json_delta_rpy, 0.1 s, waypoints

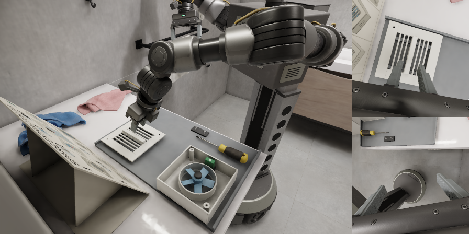R 354 -152 273, 14 41 -90, 70 -68 -20, 110. L 666 128 100, 22 -36 -91, -85 -52 -1, 32. Base. Camera 758 675 527, -32 -74 -59, -92 39 0

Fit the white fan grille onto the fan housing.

{"right": {"position": {"x": 0.0, "y": 0.8, "z": 1.0}}, "left": {"position": {"x": 2.4, "y": -2.6, "z": -5.9}, "rotation": {"roll": -0.9, "pitch": -0.6, "yaw": -1.9}}, "base": {"forward": 0.2, "left": 0.0, "turn_left": 0.0}}
